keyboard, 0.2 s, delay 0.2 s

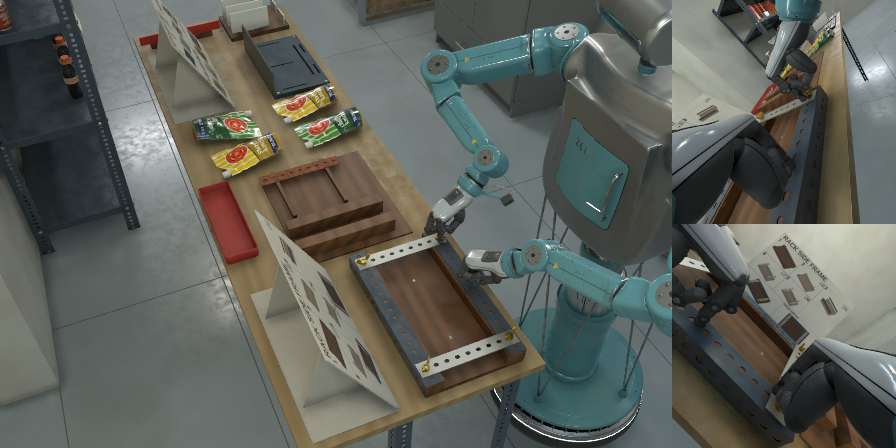R 209 1263 1225, -15 98 -8, -87 -17 -46, 0, tips 21 44 80, 18 45 124, 6 44 75. L 270 1272 1089, -16 98 8, 87 18 -46, 0, tips 21 -44 80, 17 -48 125, 6 -44 75. Base. Camera 2178, -2 70 71, 100 3 0

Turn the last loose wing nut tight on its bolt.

R> d1 w10 index 0 1 1
